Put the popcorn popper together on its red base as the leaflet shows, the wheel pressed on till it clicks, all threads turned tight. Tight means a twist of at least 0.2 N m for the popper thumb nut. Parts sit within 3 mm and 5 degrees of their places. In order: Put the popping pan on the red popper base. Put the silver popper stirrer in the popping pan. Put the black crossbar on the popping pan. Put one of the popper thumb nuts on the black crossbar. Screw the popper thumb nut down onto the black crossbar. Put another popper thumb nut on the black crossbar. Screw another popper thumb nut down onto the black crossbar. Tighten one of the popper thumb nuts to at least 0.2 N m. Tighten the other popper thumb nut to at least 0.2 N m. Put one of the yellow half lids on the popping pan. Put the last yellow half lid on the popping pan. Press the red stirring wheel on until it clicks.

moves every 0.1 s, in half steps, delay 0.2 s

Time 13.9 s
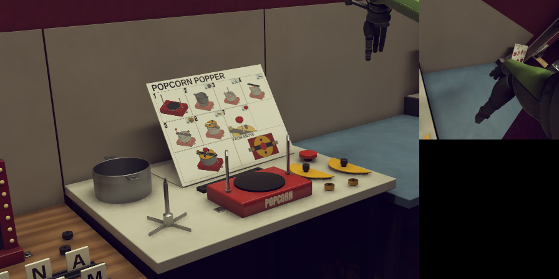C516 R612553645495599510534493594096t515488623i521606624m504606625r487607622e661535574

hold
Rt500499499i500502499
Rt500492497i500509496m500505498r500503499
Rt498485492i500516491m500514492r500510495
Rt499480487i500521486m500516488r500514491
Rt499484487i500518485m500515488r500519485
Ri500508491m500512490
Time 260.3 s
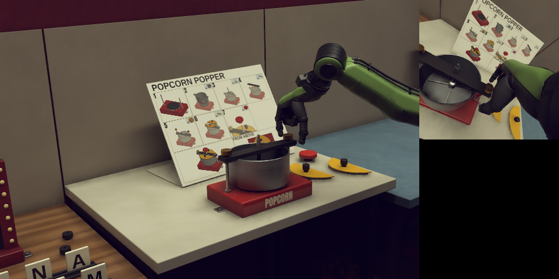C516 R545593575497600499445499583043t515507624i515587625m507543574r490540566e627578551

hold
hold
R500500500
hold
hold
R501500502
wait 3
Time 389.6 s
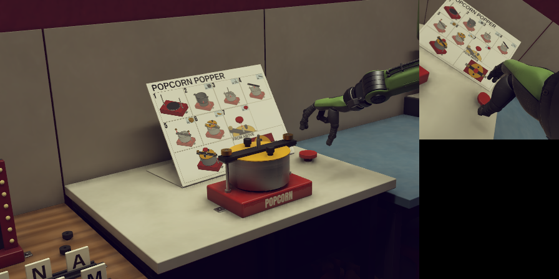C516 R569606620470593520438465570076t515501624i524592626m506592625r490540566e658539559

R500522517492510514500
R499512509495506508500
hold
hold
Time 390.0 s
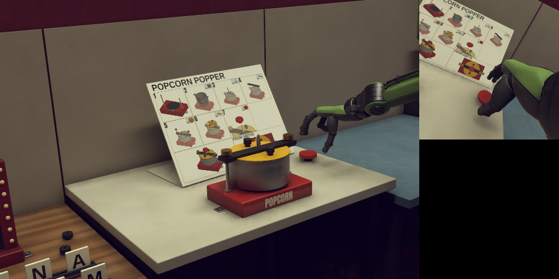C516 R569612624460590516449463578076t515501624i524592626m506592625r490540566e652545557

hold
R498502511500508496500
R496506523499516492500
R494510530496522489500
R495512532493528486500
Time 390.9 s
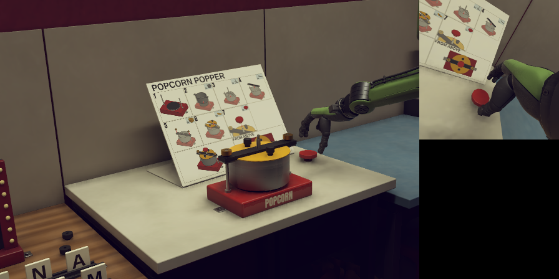C516 R568614632473594519464472589076t515501624i524592626m506592625r490540566e643548557

R493502509485530482500
R491500504483530483500
R488502496481526484500
R488504490481522484500
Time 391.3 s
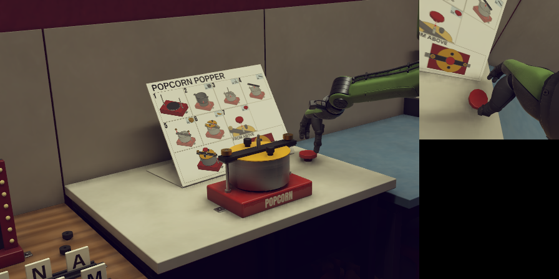C516 R567616635488598514481484597076t515501624i524592626m506592625r490540566e633551558

R491518488485512489500
R495530493492500495500
R499534498497494497500
R500526500499492498500
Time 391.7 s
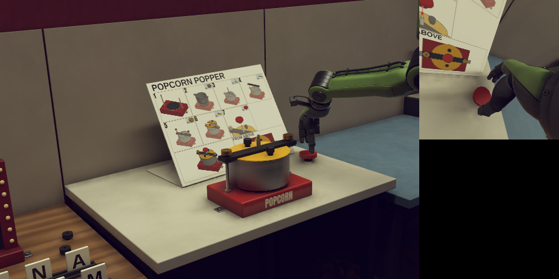C516 R565617633500600503496497600076t515501624i524592626m506592625r490540566e622552559

R500516500
hold
hold
hold
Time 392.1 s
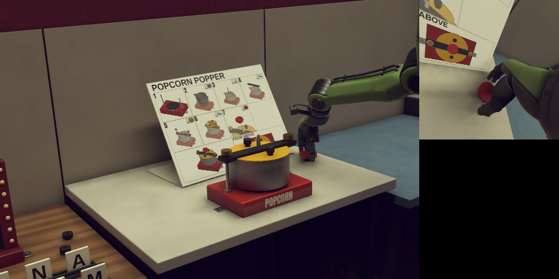C516 R565623632501600501491499600076t515501624i524592626m506592625r490540566e619553558

Rt500505500i500497500m500495500
hold
Rt500505500i500497500m500495500
Rt500504500i500497500m500495500
Rt500504500i500497500m500495500
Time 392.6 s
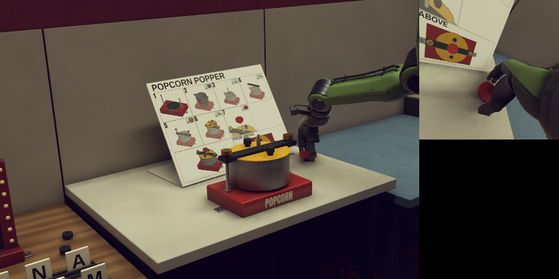C516 R565623632501600501491499600068t515505624i524589626m506588625r490540566e619553558

Rt500504500i500497500m500495500
Rt500504500i500497500m500495500
Rt500504500i500497500m500495500
Rt500504500i500497500m500495500
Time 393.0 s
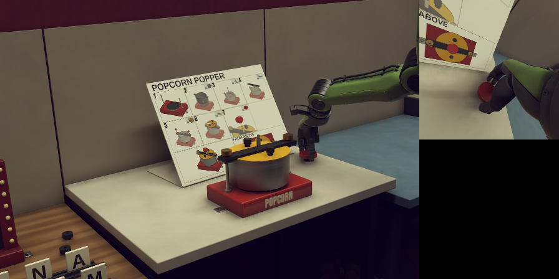C516 R565623632501600501491499600060t515509624i524586626m506583625r490540566e619553558

Rt500504500i500496500m500495500
Rt500504500i500496500m501495500
Rt500499500i500496500m501500500
Ri500495500
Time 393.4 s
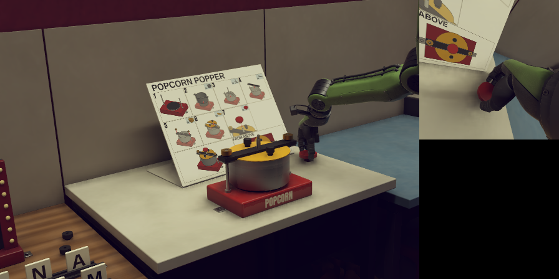C516 R565623632501600501491499600051t515513624i524581626m506577626r490540566e619553558

Ri500495500
Ri500494500
Rt501506499i500497499m500497499
Rt501518498i499493499m499491498r500500498
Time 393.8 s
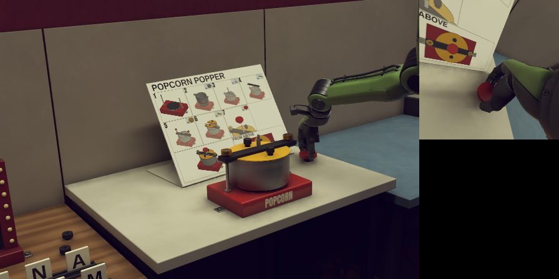C516 R565623632501600501491499600050t515511624i524576626m507577626r490540566e619553558

Rt502529494i499488497m499487496r500500497
Rt502530494i498485497m499487496r500500497
Rt502530493i498483496m500485495r500500497
Rm500485496r500500497
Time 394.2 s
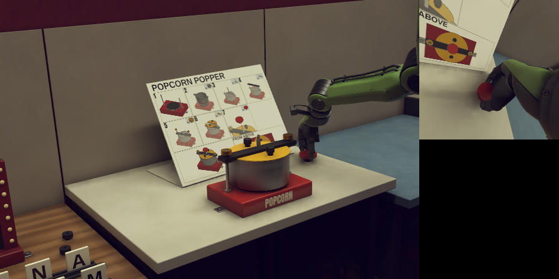C516 R565623632501600501491499600045t515515624i524575625m506575625r490540564e619553558

Rr500500497
Ri499484497r500501497
R499496498
R499490498500502500500r500501497
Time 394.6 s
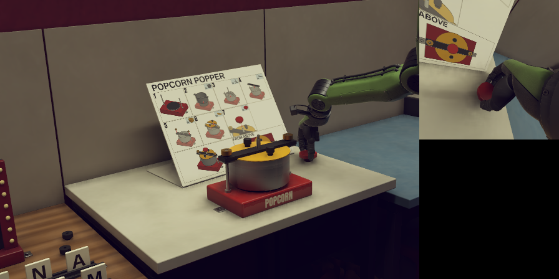C516 R565623632501600501491499600045t515515624i524575625m506575625r490541559e619553558

R500482500500506500500
R502478499500506500500
R500470500500508500500r500501499
R497464499500510500500
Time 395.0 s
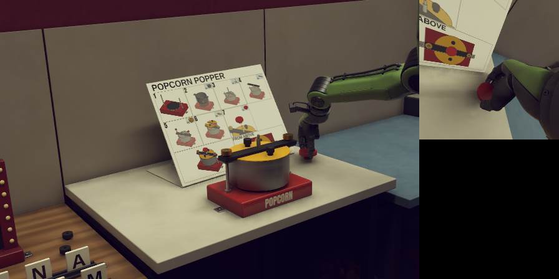C516 R565620632501600501494499600045t515515624i524575626m506575625r490542557e620552558

R488454492500508500500
R474450478497504499500
R457446460497496497500
R442446443495488498500
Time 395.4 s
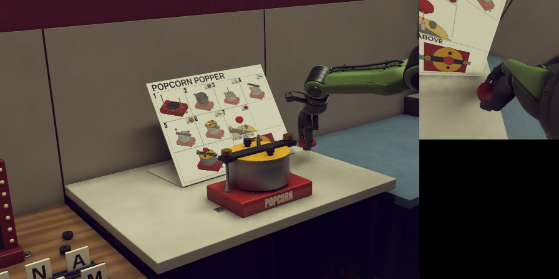C516 R563611630501600501500499600045t515515624i524575626m506575625r490543556e621552559

R435450430493482498500
R433454423493476498500
R435454422493472498500
R438454419496470500500
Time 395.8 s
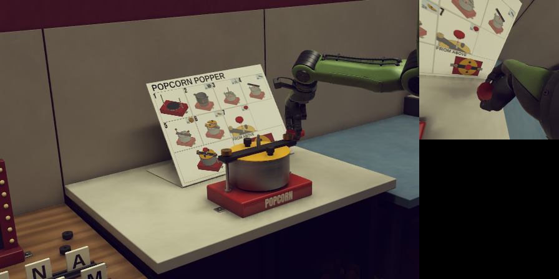C516 R553602619503600498490503599045t515515624i524575626m506575625r490543556e619554557

R441454417496468500500
R442454415496466500500
R447452415496466501500
R451452416498466501500
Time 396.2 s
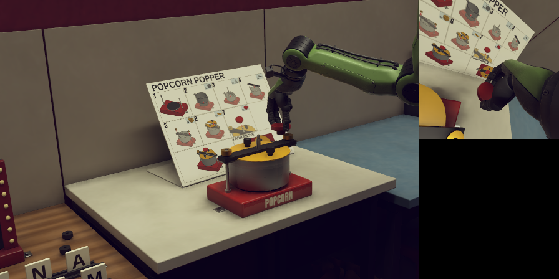C516 R541592602504600495468506595045t515515624i524575626m506575625r490543556e614557551

R457454420499464503500
R460456423501464504500
R466460425501464504500
R470462426503466503500
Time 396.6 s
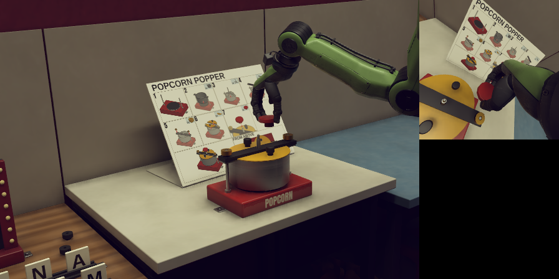C516 R531581583504600496442505582045t515515624i524575626m506575625r490543556e606561541

R474470431504466505500
R477484438504468505500
R482502453504476505500
R489518472501484504500
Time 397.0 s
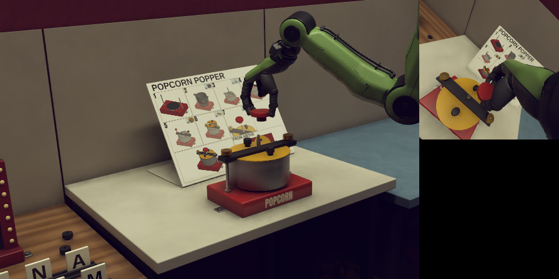C516 R525574569501600500424501565045t515515624i524575626m506575625r490543556e602564532

R495526487
R498524494
R499516498
R500508500
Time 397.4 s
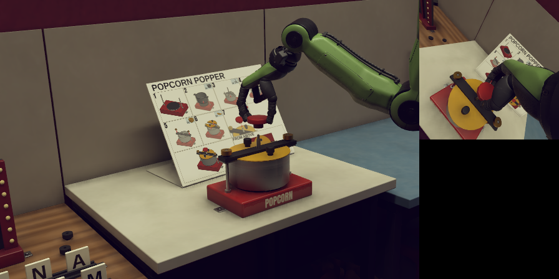C516 R524578566500600501420499560045t515515624i524575626m506575625r490543556e604565527

hold
R500500500500498500500
hold
hold
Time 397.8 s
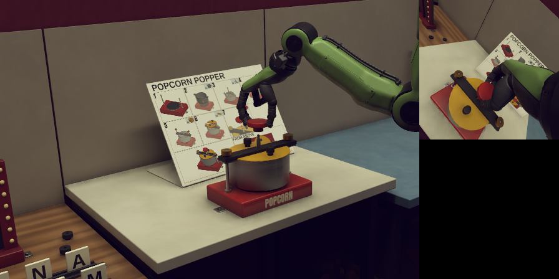C516 R524580566500600501420499560045t515515624i524575626m506575625r490543556e604566527

R500502500t504542487i497478494m500480493
R500504500501502502500t505546484i497475493m499478492
R500508500t505548482i496473492m499476491
R500510500
R500512500500500500500t504542487i497477494m500479493r500501499
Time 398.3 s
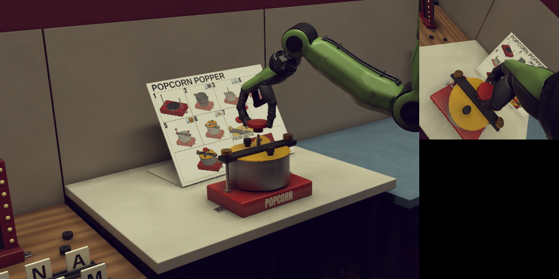C516 R524580566499600501420498560044t515515624i524574626m506574625r490543556e605566527

R500512500t503536490i498480495m500482494
R499512498
R499510498
R500506500
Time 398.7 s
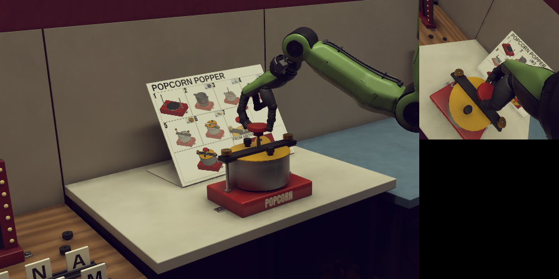C516 R524582566499600501420498560045t515515625i523574626m507574625r490544555e606566526

hold
hold
R500504500
R502506499
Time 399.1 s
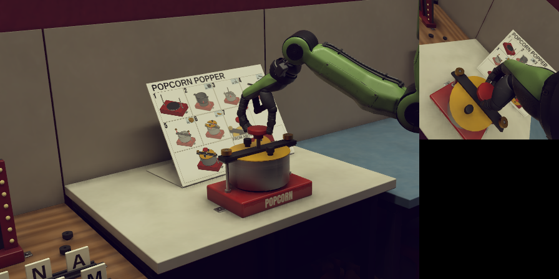C516 R524584566499600501420498560045t515515625i523574626m507574625r490544555e606566526

R501508497
R500510500t504541487i498478494m499480493r500500501
R500514500t505545484i498476493m499478492
R500516500t505549481i497474492m499476491
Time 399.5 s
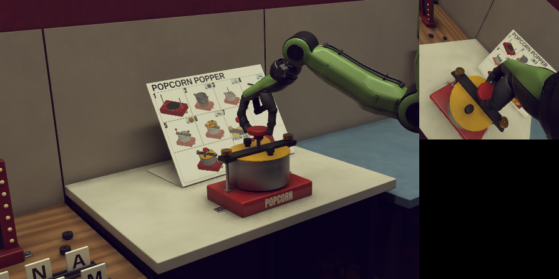C516 R524584566498600501420498560045t515515624i524574626m507574625r490544555e606566526

R500520500
R500522500
R500526500499500498500
R501528502
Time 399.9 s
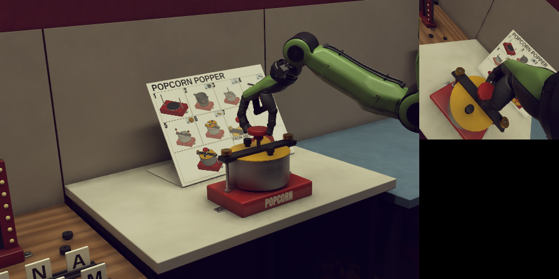C516 R524585565498600502420497560044t514515624i523574625m506574625r490544556e606566526

hold
hold
R503518501
R503510501
R502504499
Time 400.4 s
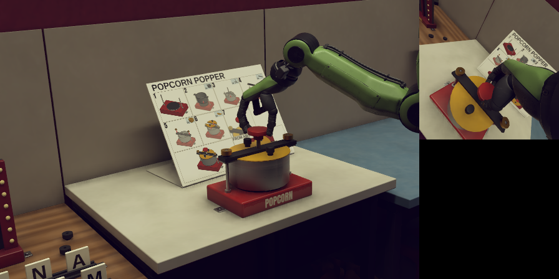C516 R524585565498600502420497559044t514515624i523574625m506574625r490544556e607566525

R502498499
R502496499
hold
R502498499t505542487i498478494m500479493r500500499
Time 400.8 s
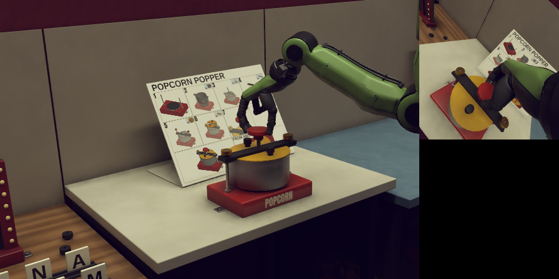C516 R524584566499600501420499560044t514515624i523574625m506574625r490544556e606566526

Rt504536490i499481495m500482494
Rt503528494i499486497m500486496
Rt500510499i499495499m500495499r500500501
Rt499500500i499501500m500501500r500500501
Rt499499500i499502500m500502500
Rt500498500i499503500m500503500
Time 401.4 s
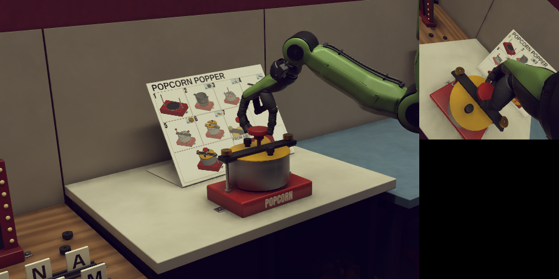C516 R524584566499600501420498560046t515514624i524574625m506574625r490544555e607566526

Rt500497500i499504500m500504500
Rt501491500i500512500m500512500r500498504
Ri500514500m500512500r500497506
Rt501495500i500507500m500507500r500497507
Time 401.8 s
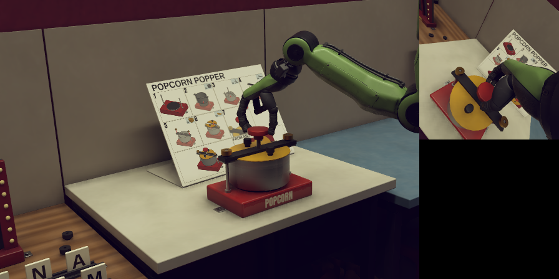C516 R524584566499600501420498560052t514511624i523579626m506578626r490544556e607566526

Rt500499500r500499505
Rt500501500i500498500r500500504
hold
hold
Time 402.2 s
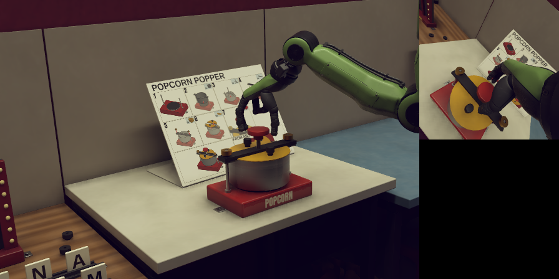C516 R524584566499600501420498560070t515504624i523589626m506589626r490540564e607566526

R498488501500502500500t500491500i500509500m500509500
R498476501t500483499i500514500m500517500
R500466500
R499460498500502500500i500508498
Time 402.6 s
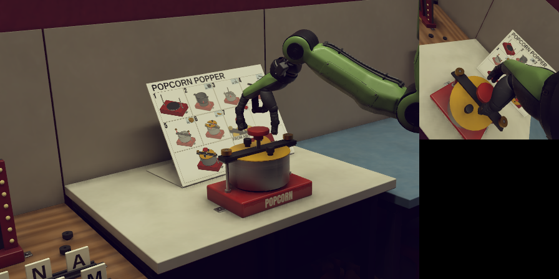C516 R524582566499600501420498560088t515495625i523598626m506598626r490541566e605566526

R498444501
R496430501499502498500
R496420501
R498416501499502498500
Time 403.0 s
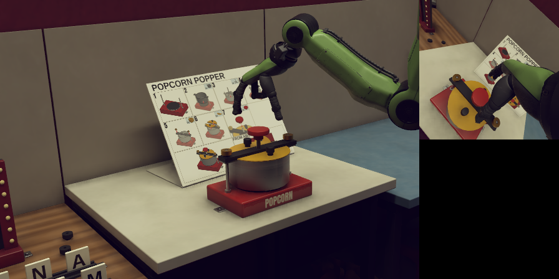C516 R524571566499600501421498561096t515488623i524606624m506606626r490541566e600564529

R500426500
R504444499499500498500
R504472499
R502490499
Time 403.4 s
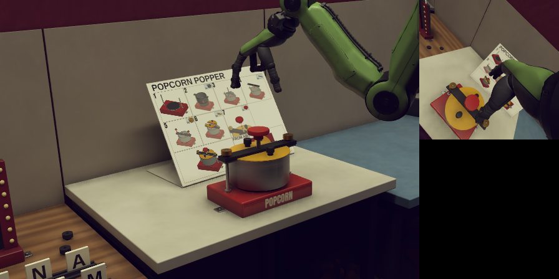C516 R524556566500600501422499562096t515488623i524606624m506606626r490541566e591560534

hold
hold
hold
R500500500500500500500
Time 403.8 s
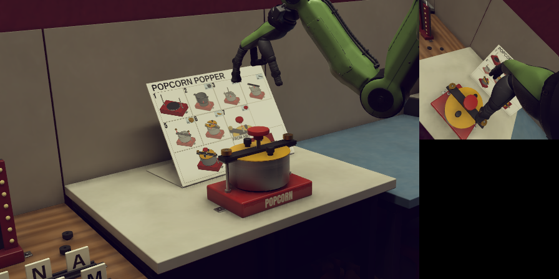C516 R524554565500600501421500562096t515488623i524606624m506606626r490541566e590560535

hold
hold
hold
hold
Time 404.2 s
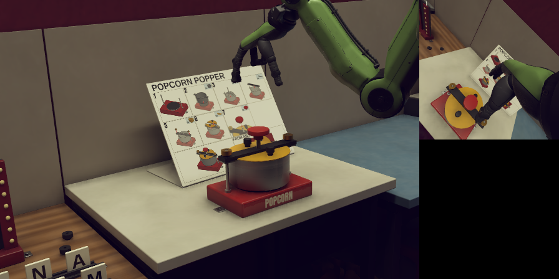C516 R524554565500600501421500562096t515488623i524606624m506606626r490541566e590560535

hold
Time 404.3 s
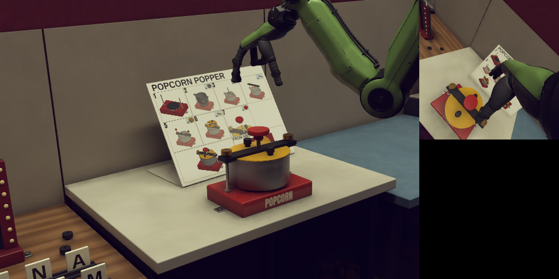C516 R524554566500600501421500562096t515488623i524606624m506606626r490541566e590560535

hold
hold
hold
hold
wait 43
done
